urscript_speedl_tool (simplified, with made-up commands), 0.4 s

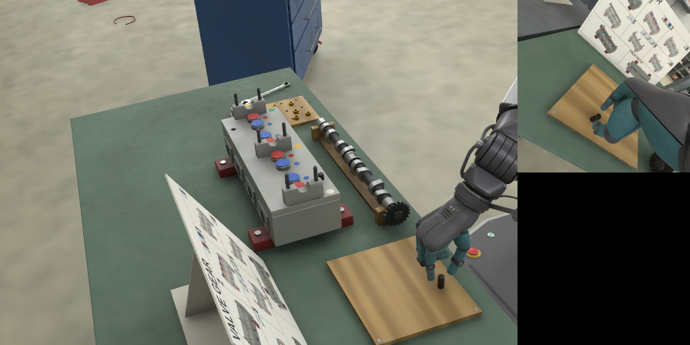R 234 827 880, 0 100 0, -96 0 -29, 10, tips 15 28 122, 15 68 123, 6 36 87, -9 31 78, -18 32 70. Base. Camera 850, -6 55 83, 99 12 0

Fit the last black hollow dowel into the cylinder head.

speedl(in_tool([-0.001, 0.000, 0.023, 0.01, 0.00, -0.01]), a=5)
rq_move(230)
set_thumb([0.000, 0.004, 0.000])
set_index([0.000, 0.000, 0.000])
set_middle([0.000, 0.000, 0.000])
set_ring([0.000, 0.000, 0.000])
set_little([0.000, 0.000, 0.000])
set_base([0.000, 0.000, 0.000])
